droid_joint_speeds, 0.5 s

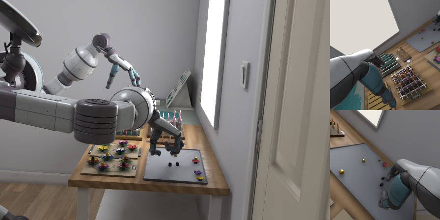R joints 124 26 -90 108 53 -75 70, 745 97 49, -1 0 -100, 96 29 -1, 21, tips 24 29 133, 25 87 135, 8 54 93. L joints 23 67 58 117 79 -101 7, 501 623 242, 0 0 -100, -100 0 0, 119, tips 21 14 152, 30 -130 154, 6 -130 154. Torso joints 274. Camera 742 -1548 538, -1 98 -18, 100 2 7

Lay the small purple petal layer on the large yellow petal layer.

[0.00, 0.01, 0.01, -0.41, 0.00, 0.01, 0.02, 0.82, 0.000, 0.000, 0.000, 0.000, 0.000, 0.000, 0.000, 0.000, 0.000, 0.00, 0.00, 0.00, 0.00, 0.00, 0.00, 0.00, 0.00, 0.000, 0.000, 0.000, 0.000, 0.000, 0.000, 0.000, 0.000, 0.000, 0.001]
